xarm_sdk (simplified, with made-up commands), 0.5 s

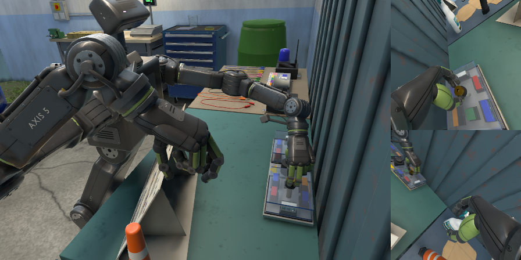R 403 -420 382, 0 0 -100, 97 26 0, 46, tips 15 16 124, 24 77 126, 6 77 125, -10 40 66, -21 39 59. L 595 -19 97, 0 0 -100, -20 98 0, 30, tips 16 -25 124, 24 -70 125, 6 -69 125, -10 -41 57, -22 -41 52. Base. Camera 543 -759 660, -30 83 -48, 95 31 -5
right.set_servo_cartesian([403.2, -419.6, 382.1, 180.0, 0.1, 105.1])
right.set_gripper_position(406)
right.move_thumb(15.0, 16.4, 124.3)
right.move_index(23.5, 77.2, 125.6)
right.move_middle(5.9, 77.3, 125.2)
right.move_ring(-10.0, 40.0, 66.1)
right.move_little(-21.0, 39.0, 59.4)
left.set_servo_cartesian([595.0, -19.3, 97.5, 179.9, 0.0, -168.5])
left.set_gripper_position(265)
left.move_thumb(15.9, -24.5, 124.3)
left.move_index(24.3, -69.8, 125.4)
left.move_middle(6.5, -69.0, 124.9)
left.move_ring(-10.2, -41.5, 57.1)
left.move_little(-22.2, -41.4, 52.0)
base.move(0.0, 0.0, 0.0)

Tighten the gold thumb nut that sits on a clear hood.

right.set_servo_cartesian([403.4, -420.0, 382.2, 179.9, 0.2, 105.1])
right.move_thumb(15.1, 15.6, 124.3)
right.move_index(23.6, 77.3, 125.6)
right.move_ring(-10.1, 40.3, 65.8)
right.move_little(-20.7, 39.0, 59.6)
left.set_servo_cartesian([593.5, -19.9, 96.5, 179.7, -0.1, -125.8])
left.set_gripper_position(289)
left.move_thumb(15.1, -22.7, 124.4)
left.move_index(24.4, -70.8, 125.4)
left.move_middle(6.5, -69.9, 124.9)
left.move_ring(-10.2, -40.4, 63.4)
left.move_little(-22.1, -40.3, 57.6)
base.move(0.0, 0.2, 0.0)
